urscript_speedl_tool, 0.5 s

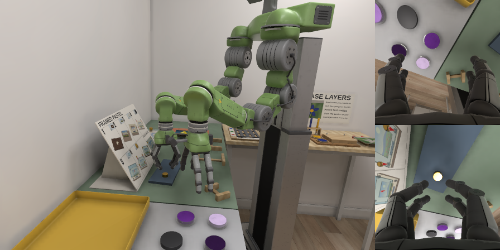R -75 405 875, 2 100 -7, 97 0 26, 33, tips 18 -25 147, 18 24 147, -18 24 146, -18 -24 146. L 38 339 656, 0 100 0, -32 0 95, 126, tips 18 74 147, 18 -74 147, -18 -74 147, -18 74 147. Base. Camera 478, 1 26 97, 100 -4 0

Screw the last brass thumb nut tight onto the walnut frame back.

speedl(in_tool([0.002, 0.003, 0.076, 0.00, 0.00, 0.00]), a=5) # right
rq_move(188) # right
set_thumb([0.000, 0.000, 0.000]) # right
set_index([0.000, 0.000, 0.000]) # right
set_middle([0.000, 0.000, 0.000]) # right
set_ring([0.000, 0.000, 0.000]) # right
speedl(in_tool([0.000, 0.000, 0.000, 0.00, 0.00, 0.00]), a=5) # left
rq_move(0) # left
set_thumb([0.000, 0.000, 0.000]) # left
set_index([0.000, 0.000, 0.000]) # left
set_middle([0.000, 0.000, 0.000]) # left
set_ring([0.000, 0.000, 0.000]) # left
set_base([0.000, 0.000, 0.000])
